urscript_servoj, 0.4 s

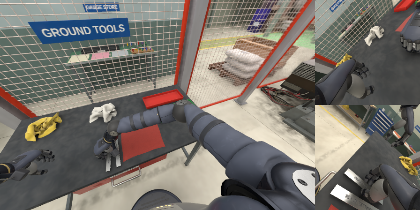R joints 71 -1 -102 78 84 -41 -19, 408 191 869, 1 -3 -100, -11 99 -3, 16, tips 16 28 125, 22 59 125, 5 58 124, -12 56 121, -28 56 110. L joints 26 103 -59 126 47 -27 50, 392 418 957, 0 0 -100, -100 9 0, 30, tips 15 -24 124, 21 -69 125, 4 -70 126, -13 -70 122, -27 -72 109. Torso joints 765. Base. Head -15 45. Camera 129 -20 1479, 68 -18 -71, -26 -97 0
servoj([1.2389, -0.0211, -1.7884, 1.3604, 1.4714, -0.7144, -0.3304]) # right
rq_move(213) # right
set_thumb([0.016, 0.028, 0.125]) # right
set_index([0.022, 0.059, 0.125]) # right
set_middle([0.005, 0.058, 0.124]) # right
set_ring([-0.012, 0.056, 0.121]) # right
set_little([-0.028, 0.056, 0.110]) # right
servoj([0.4603, 1.8033, -1.0293, 2.1958, 0.8232, -0.4629, 0.8759]) # left
rq_move(174) # left
set_thumb([0.015, -0.024, 0.124]) # left
set_index([0.021, -0.069, 0.125]) # left
set_middle([0.004, -0.070, 0.126]) # left
set_ring([-0.013, -0.070, 0.122]) # left
set_little([-0.027, -0.072, 0.109]) # left
set_torso([0.765])
set_base([0.000, 0.000, 0.0000])
set_head([-0.2603, 0.7860])

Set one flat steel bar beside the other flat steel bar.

servoj([1.2366, -0.0191, -1.7900, 1.3611, 1.4689, -0.7134, -0.3305]) # right
rq_move(253) # right
set_thumb([0.016, 0.046, 0.120]) # right
set_index([0.021, 0.049, 0.122]) # right
set_middle([0.005, 0.054, 0.123]) # right
set_ring([-0.012, 0.055, 0.120]) # right
servoj([0.4609, 1.8030, -1.0303, 2.1963, 0.8214, -0.4632, 0.8776]) # left
set_base([0.000, 0.000, -0.0005])
set_head([-0.2588, 0.7867])
